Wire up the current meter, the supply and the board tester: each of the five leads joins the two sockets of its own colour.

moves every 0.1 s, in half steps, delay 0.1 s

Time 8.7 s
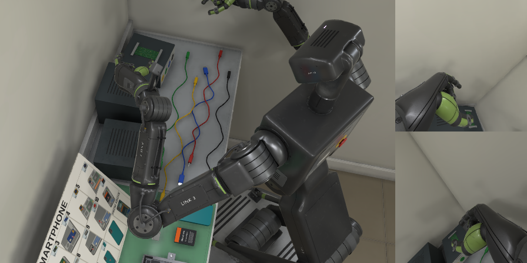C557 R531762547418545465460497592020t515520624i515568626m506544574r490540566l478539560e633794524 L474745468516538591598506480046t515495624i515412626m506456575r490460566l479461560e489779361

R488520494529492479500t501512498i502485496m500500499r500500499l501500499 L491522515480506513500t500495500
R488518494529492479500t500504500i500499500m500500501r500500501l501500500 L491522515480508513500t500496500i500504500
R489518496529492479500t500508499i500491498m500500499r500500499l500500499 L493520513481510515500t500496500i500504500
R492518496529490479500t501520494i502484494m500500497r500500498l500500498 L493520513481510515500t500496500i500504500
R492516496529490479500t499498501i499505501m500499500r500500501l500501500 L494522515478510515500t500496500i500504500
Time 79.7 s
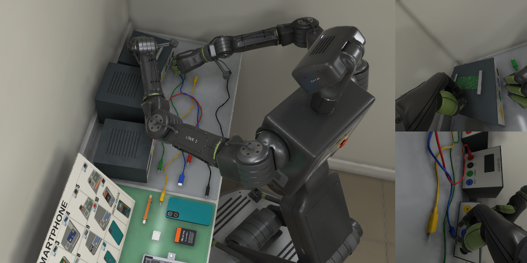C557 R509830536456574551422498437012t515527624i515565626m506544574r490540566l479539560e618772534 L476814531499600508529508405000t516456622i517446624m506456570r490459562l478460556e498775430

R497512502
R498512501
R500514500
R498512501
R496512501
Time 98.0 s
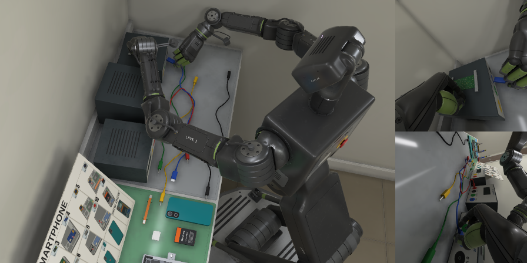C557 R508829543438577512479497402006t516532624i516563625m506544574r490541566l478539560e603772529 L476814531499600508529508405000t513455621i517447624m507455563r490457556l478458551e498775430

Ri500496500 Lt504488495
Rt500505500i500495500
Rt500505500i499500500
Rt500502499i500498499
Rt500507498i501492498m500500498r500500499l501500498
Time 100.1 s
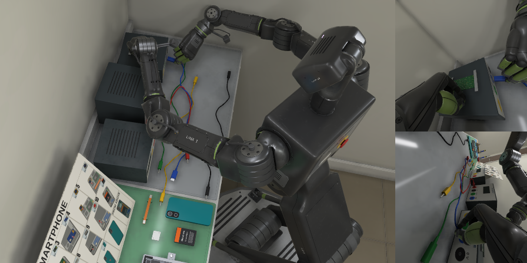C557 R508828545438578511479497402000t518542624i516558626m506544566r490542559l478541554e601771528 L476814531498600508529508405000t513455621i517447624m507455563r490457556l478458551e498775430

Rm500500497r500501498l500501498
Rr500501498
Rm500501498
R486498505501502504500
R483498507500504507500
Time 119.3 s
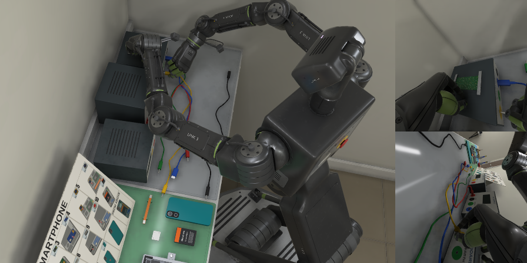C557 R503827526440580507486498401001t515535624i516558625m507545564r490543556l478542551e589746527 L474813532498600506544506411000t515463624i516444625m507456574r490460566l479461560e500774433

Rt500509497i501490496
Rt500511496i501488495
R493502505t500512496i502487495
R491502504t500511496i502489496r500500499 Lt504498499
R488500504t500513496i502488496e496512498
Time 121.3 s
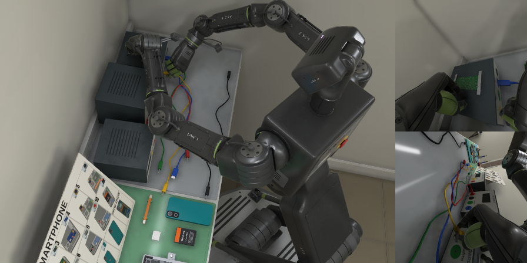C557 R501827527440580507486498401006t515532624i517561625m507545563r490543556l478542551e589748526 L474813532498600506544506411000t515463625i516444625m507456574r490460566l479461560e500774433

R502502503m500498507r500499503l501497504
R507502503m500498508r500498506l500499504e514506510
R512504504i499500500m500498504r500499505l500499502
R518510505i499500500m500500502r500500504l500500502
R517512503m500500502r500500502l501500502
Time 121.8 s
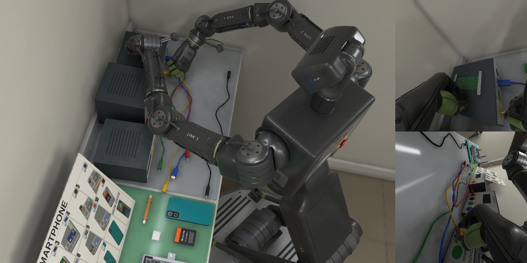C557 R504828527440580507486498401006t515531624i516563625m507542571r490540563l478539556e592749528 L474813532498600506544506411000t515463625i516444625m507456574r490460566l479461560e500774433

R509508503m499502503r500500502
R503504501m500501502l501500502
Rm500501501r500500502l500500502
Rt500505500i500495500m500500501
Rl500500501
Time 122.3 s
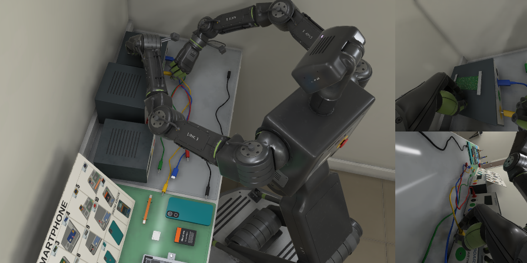C557 R505829526440580507486498401006t515532624i515562625m507543574r490541566l478539559e593749529 L474813532498600506544506411000t515463625i516444625m507456574r490460566l479461560e500774433

Rt500505500
Rt500505500i501495500 Lt505497499
Rt500504500i501495500
Rt499505500i500498500
Rt500502499i500497499
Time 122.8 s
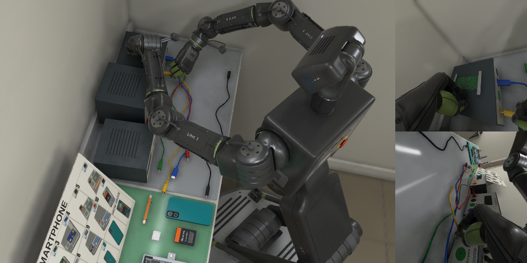C557 R505829526440580507486498401000t515538625i516557626m506543574r490541566l478539559e593749529 L474813532498600506544506411000t515463624i516444625m507456574r490460566l479461560e500774433

Rt500506498i501493498m500500498r500500498l501500499
Ri501492497m500500497r500500497l501500497
Rt500507498i501492498
Rt500505498i501494498m500500497r500500497
Ri501496499m500500497r500500497l500500498 Lt505497500
Rm500500497l500501498
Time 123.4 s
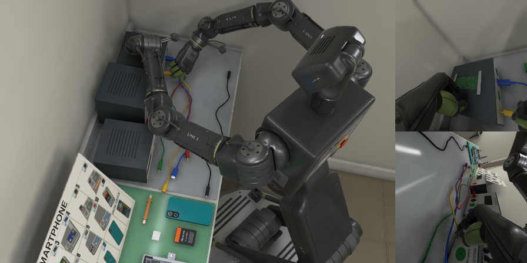C557 R505829526440580507486498401000t515539624i516555626m506543571r490540563l479539556e593749529 L474813532498600506544506411000t515463624i516444625m507456574r490460566l479461560e500774433

Rt500505499r500501498
hold
Rt500503499i500497499
Rt500501500i500499500r500499500 Lt505497501
Rt500499500i500501500
Rt500497500i500503500
Rt500495500i500505500 Lt505497500
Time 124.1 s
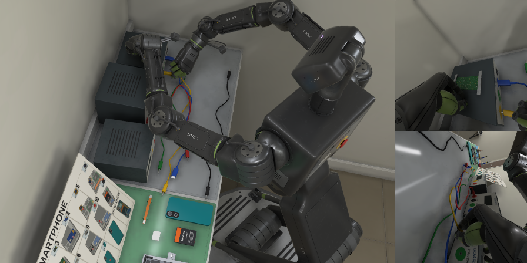C557 R505828526440580507486498401000t515538625i516556626m506543569r490540561l479540554e593749529 L474813532498600506544506411000t515462625i516444625m507456574r490460566l479461560e500774433

R498502504t500494499i499506499m500500502r500500502l500500502 Lt505497499
Rt500496500m500499503r500501503 Lt504497499
Ri499502500m500499503r500501503l500500503
Rt500498500i500502500m500500502r500500502
R499500503t500499500i500501500m500500502r500500502l500500502e505506504 Lt504497499
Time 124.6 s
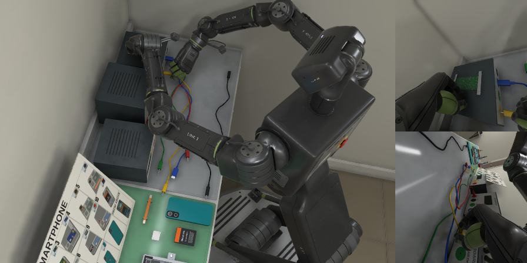C557 R505829527440580507486498401005t515532624i516562625m506542571r490541564l479540557e593749529 L474813532498600506544506411000t515463625i516444625m507456574r490460566l479461560e500774433

R499498503t500505500i500495500m500501503r500499502l500499502e506508505
Rt500505500i500496500 Lt504498499
R497500502i500496500
Rt500504500i501495500
Rt500504500i500499500
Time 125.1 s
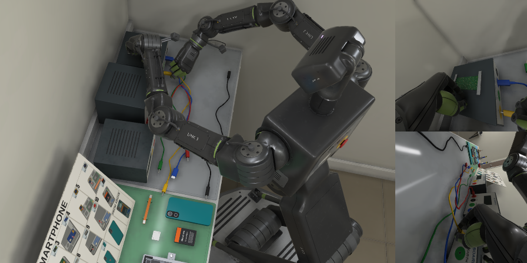C557 R505828527440580507486498401000t515536624i516559625m506543574r490540566l478539559e594750530 L475813532498600506544506411000t515463624i516444625m507456574r490460566l479461560e500774433

Ri500501500
Rt500501499i500497499
Rt500504498i501491497m500500498r500501499l501500499
Rm500500497r500500497l501500497 Lt505497500
Rt500505499i501492498m500500497
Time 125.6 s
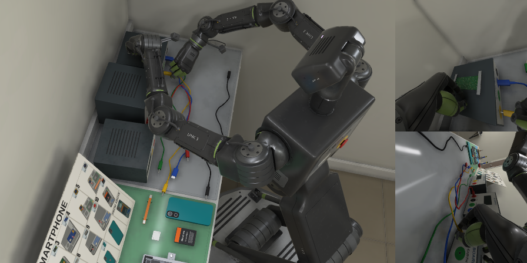C557 R505828527440580507486498401000t515538624i516556625m506544574r490540565l479539559e594750530 L475813532498600506544506411000t515463624i516444625m507456574r490460566l479461560e500774433

Rt500504499i501496499m500500497r500500497
Rm500500497r500500497l500500498
Rm500500497l500501498
Rr499501498 Lt505497501
Ri500496499
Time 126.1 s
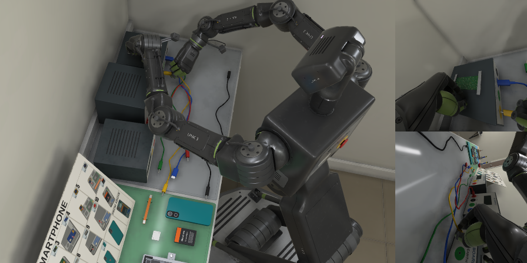C557 R505828527440580507486498401000t515538624i517556625m506544569r490540561l479540555e594750530 L475813532498600506544506411000t515463624i516444625m507456574r490460566l479461560e500774433

hold
R497502502
R492500503
R486500505e495514496 Lt505498499
R480498506
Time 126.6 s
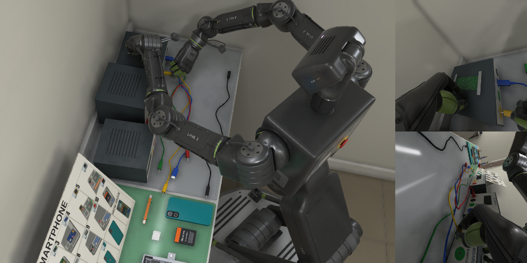C557 R504828526440580506486498401000t516538624i516556625m507544568r490541560l479540554e594751529 L475813532498600506544506411000t514462625i516444625m507456574r490460566l479461560e500774433

R474496508t499505498i501495498m500500499
R470494509t499506498i501494498m500500498r500501499l500500499 Lt506499500
R465494510i501493498r500501498
R468496510t498507498i500492497m500500497l500501498
R469496512500502503500t497508498i500491497r500501498 L498542501t507500500
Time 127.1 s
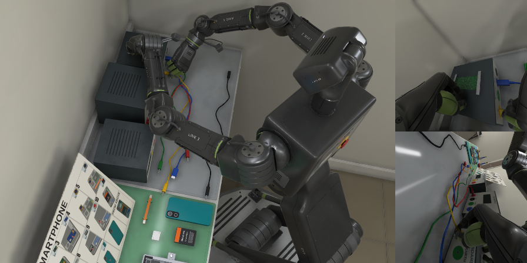C557 R501827527441580506486497401000t522538624i516559626m507544566r490542559l478541553e590753527 L475813532497600506544506411000t514462624i516444625m507456574r490460566l479461560e500774433

Rm500501497r500501498l500501498
Rt497509497r500501498
hold
hold
R496500505
R501502504t500510497i502491497m500500499
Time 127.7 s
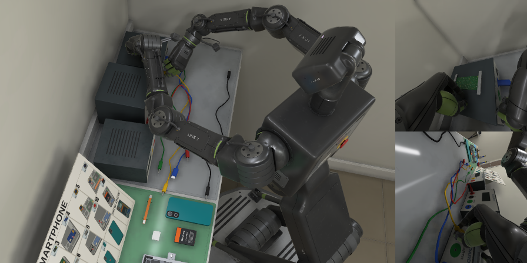C557 R499827527440580506487497401000t519536625i516558626m507545564r490543556l478542551e589754526 L474813532498600506544506411000t515463624i516444625m507456574r490460566l479461560e500774433

R503502505
R507502503
R507502503t500507498i500493498 Lt505498501
Rt501508498i500492498m500500501
Rt502510497i501491497
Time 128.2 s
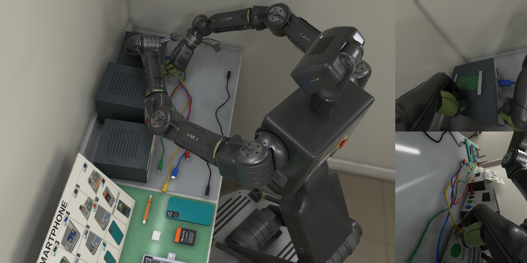C557 R500827527440580506486497401001t517536625i516559626m507545563r490543556l478542551e590753527 L474813532498600506544506411000t516464625i516444625m507456574r490460566l479461560e500774433

Ri502490497 L503542498
Lt504498500
R499502503m500500499
Ri501490497 Lt504498499
Lt504498499
Lt504498499
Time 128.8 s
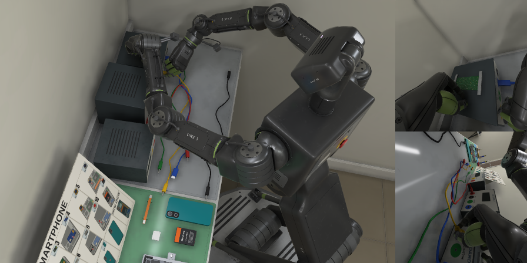C557 R500827527440580506486497401000t518537625i516559626m507545563r490543556l478542551e590753527 L474813532498600506544506411000t516463625i516444625m507456574r490460566l479461560e500774433

R500502503
hold
hold
Lt504497501
hold
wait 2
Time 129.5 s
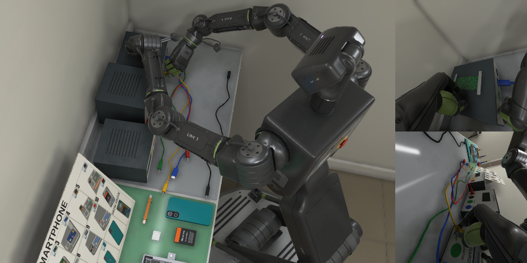C557 R500827527440580506486497401000t518537625i516559626m507545563r490543556l478542551e590753527 L474813532498600506544506411000t515463625i516444625m507456574r490460566l479461560e500774433

Lt504498499
L502542499
Rt501506498i501495498 Lt503498499
Rt500501500i500499500
Rt500498500i500502500 L502540499
Rt500496500i499504500
Rt500493499i499507499m500500502r500499502l500500501
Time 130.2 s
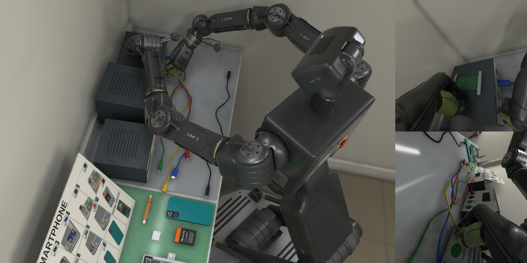C557 R500827527440580506486497401003t517535625i515561626m507545563r490543556l478542551e590753527 L474813532498600506544506411000t515463624i516444625m507456574r490460566l479461560e500774433

Rt499494499i500505499m500499505l501498503
Rt498496500i500502500m500499504r500498506l501497504
Ri500499500m500499507r500500504l501498505
R502496503500504500500r500499503
R513484501500510500500r500500502l500500503 Lt504497500
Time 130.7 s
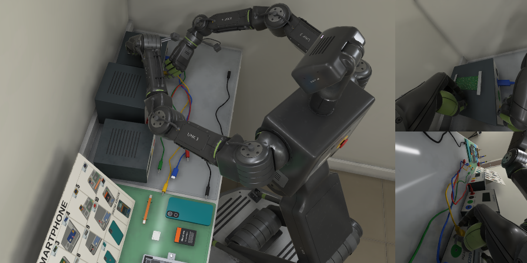C557 R500827527440580506486497401011t516529624i515565626m507543569r490541562l479539556e591752527 L474813532498600506544506411000t515463624i516444625m507456574r490460566l479461560e500774433

R524474500500520500500t499498500i500502500m499500502r500500502
R529466504500530500500m499500502r500500502l500500502
R527466508499536498500r500500502
R519472513499536498500m500500502r500500502
R511480519500536500500
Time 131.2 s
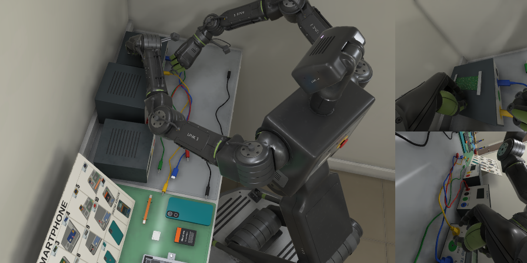C557 R507819528444580521462497408013t515527625i515567626m506543573r490541565l478539559e603739534 L475813532498600506544506411000t515463624i516444625m507456574r490460566l479461560e500774433

R507484524500536500500r500500501
R507486524498538501500
R507488524497538499500
R505490525499536498500
R504498527502536499500
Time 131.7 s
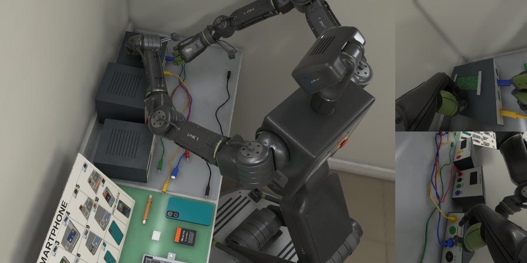C557 R510814535454580539432497427013t515527625i515567626m506543574r490541566l478539559e607731535 L475813532498600506544506411000t515463624i516444625m507456574r490460566l479461560e500774433

R505504525500536500500
R507508527500538500500
R506512530500538500500
R505512528500536500500
R505512528500536500500e488506496
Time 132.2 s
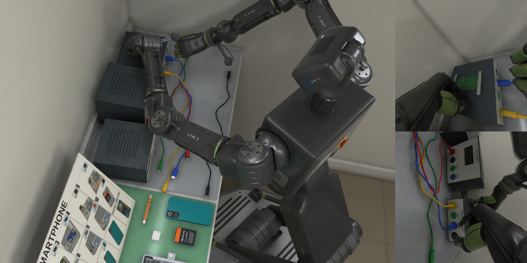C557 R513816542470580552411497454013t515527625i515567626m506543574r490541566l478539559e604728533 L475813532498600506544506411000t515463624i516444625m507456574r490460566l479461560e500774433

R505512528500536500500e493516500
R505512528499536498500e498524504
R505512528499538498500e499532506 Lt505497500
R503514529500538500500e499540506
R505520528502536499500e498546504
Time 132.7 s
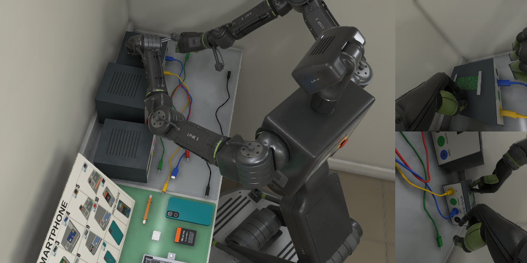C557 R515819550490580559401497488013t515527625i515567626m506543574r490541566l478539559e604735534 L475813532498600506544506411000t515463625i516444625m507456574r490460566l479461560e500774433

R505526528502534499500e493546500
R503534529500534500500e486550497
R503538525500532500500
R502536520500524500500
R501528512500514500500
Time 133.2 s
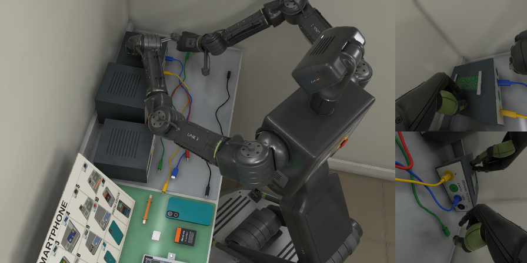C557 R518827556510580559402498520013t515527625i515567626m506543574r490541566l478539559e600747533 L474813532498600506544506411000t515463625i516444625m507456574r490460566l479461560e500774433

R497512507500506500500
hold
hold
R499502503500500500500 Lt504498500
R500506500
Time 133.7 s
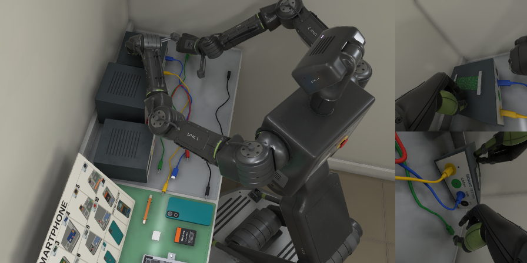C557 R518829557512580559403497524013t515527625i515567626m506543574r490541566l478539559e599748532 L474813532498600506544506411000t515463625i516444625m507456574r490460566l479461560e500774433

R499510498500498500500
R498512497
R499512498
R500512500
R498512501 Lt504498499
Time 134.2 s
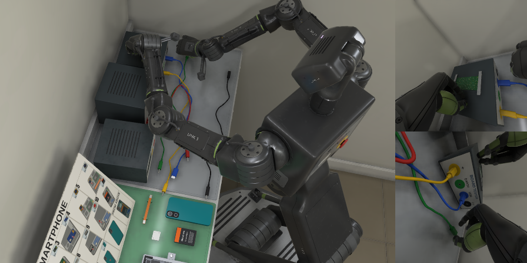C557 R518831556512580559403497523013t515527625i515567626m506543574r490541566l478539559e599750532 L474813532498600506544506411000t515463625i516444625m507456574r490460566l479461560e500774433

R497514502
R497514502
R499514503
R499512503
R498512501
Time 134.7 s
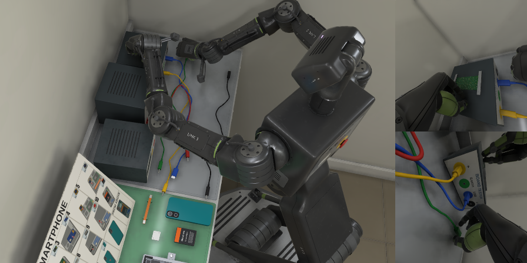C557 R518834556512580559403497523013t514527624i515567626m506543574r490541566l478539559e598753532 L474813532498600506544506411000t515463624i516444625m507456574r490460566l479461560e500774433

R499502503
Lt504498501
Rt502500500
hold
hold
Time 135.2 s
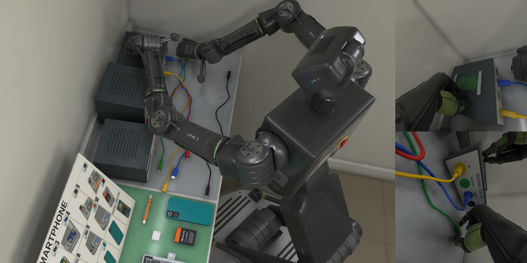C557 R518834556512580559403497523014t515526624i515567626m506543574r490541566l478539559e598753532 L474813532498600506544506411000t515463625i516444625m507456574r490460566l479461560e500774433

hold
R497502502
R497502502500498500500t501505500i500494500
hold
Rt500505500i500493500
Rt500505500i501493500
Rt500505500i501493500 Lt504498499
Rt500505500i501493500
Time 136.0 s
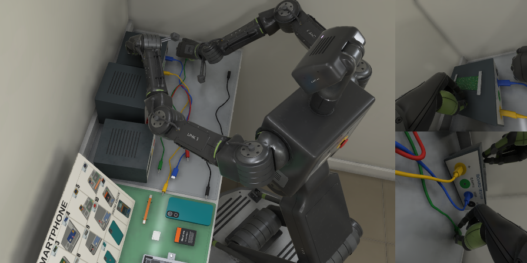C557 R518834556511580559403497522004t515532625i516559626m506543574r490541566l478539559e599753532 L474813532498600506544506411000t515463625i516444625m507456574r490460566l479461560e500774433

Rt500503500i500498499
Rt501507498i501492497
Rt502513495i503486494m500500497r500500497l501500497
Rt501510496i502489496
R498500501t501508497i501491497m500500497r500500497
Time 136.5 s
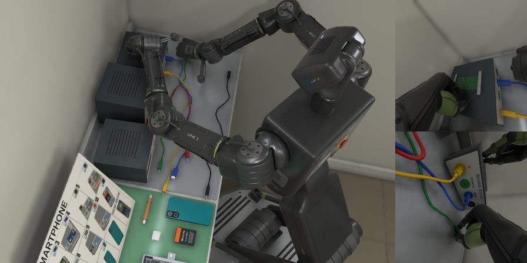C557 R518834556511580559403497522001t515534624i517556626m506543573r490541564l479539558e599753532 L474813532498600506544506411000t515463624i516444625m507456574r490460566l479461560e500774433

R500492500500492500500t501507498m500500497r500500497l501501498
R500482500500484500500m500500497l501501498 Lt504497501
R500472500500474500500m500500497r500500497l500501498
R501464497499466498500
R501462494499462498500t501509497m500500497r500501497l500500498
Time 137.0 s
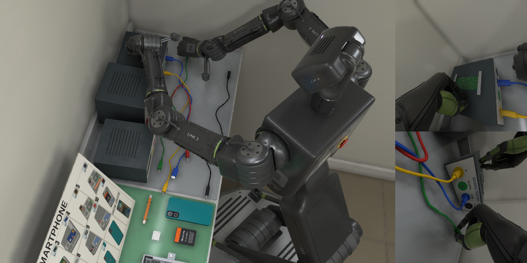C557 R518829555502579561400497507001t515533624i516556626m506543568r490541560l479540554e604747535 L474813532498600506544506411000t515463625i516444625m507456574r490460566l479461560e500774433

R500466490500462500500t501509498i501492498m500500497l500501498e532462512 Le506516498
R500472490498462501500m500500497
R498474490497462499500t501508498i501492497m500501498r499501498l500501499
R498474490499464498500 Lt504498499
R499474488500464500500
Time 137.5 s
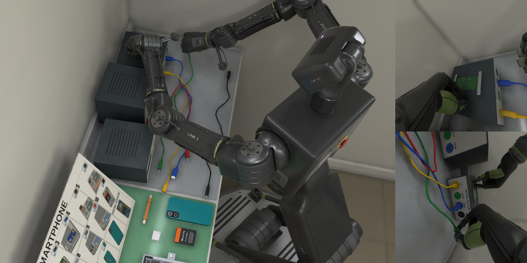C557 R518820552481580557404497472001t515534624i516556626m506544565r490542557l478541552e612738537 L475813532498600506544506411000t515463625i516444625m507456574r490460566l479461560e500774433

R498478487500462500500
R497482485499462498500
R496488481499462498500
R494494477499464498500
R495500475499464498500
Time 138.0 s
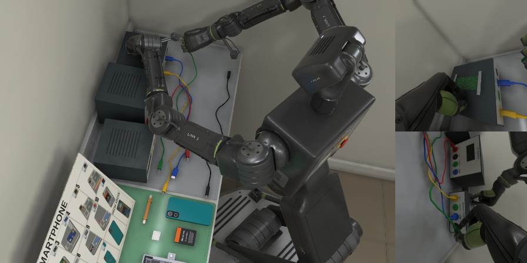C557 R517815546462579547420498440002t515534624i516556626m506545564r490542557l478541552e612730536 L475813532498600506544506411000t515463624i516444625m507456574r490460566l479461560e500774433

R493502473498462501500 Lt505498500
R494508477498462501500
R494514480499462498500e486516497
R495522482499462498500e488530501
R495526486500462500500e492542503
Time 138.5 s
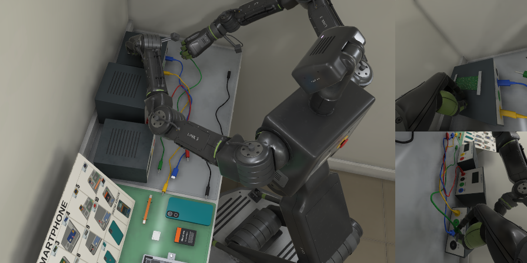C557 R515816539448580531446498416002t515534624i516556626m506545564r490542557l478541552e608733536 L475813532498600506544506411000t515463624i516444625m507456574r490460566l479461560e500774433

R493528490500464500500e486546500
R489530491499466498500e477548494
R479528495500466500500e466552490 Lt505497500
R476528500500470500500e461556483 Le508516497
R476524504498478501500e462548480
